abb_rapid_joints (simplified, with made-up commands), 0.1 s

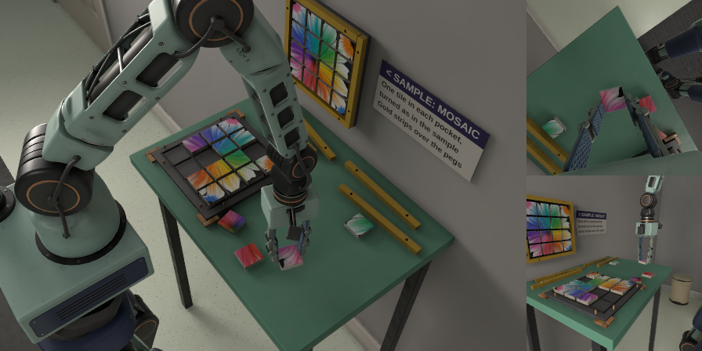R joints 30 37 8 128 -20 15 -75, 368 -143 68, 0 -1 -100, -95 32 -1, 46. Torso joints 437. Base. Camera -59 -628 1035, 39 53 -75, 80 -60 0
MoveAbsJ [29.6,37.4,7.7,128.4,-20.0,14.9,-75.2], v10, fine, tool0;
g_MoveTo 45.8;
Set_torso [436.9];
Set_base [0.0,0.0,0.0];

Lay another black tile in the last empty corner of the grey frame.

MoveAbsJ [17.7,35.9,4.6,132.0,-13.7,12.7,-61.3], v500, fine, tool0;
g_MoveTo 36.7;
Set_base [-0.2,-0.1,0.0];
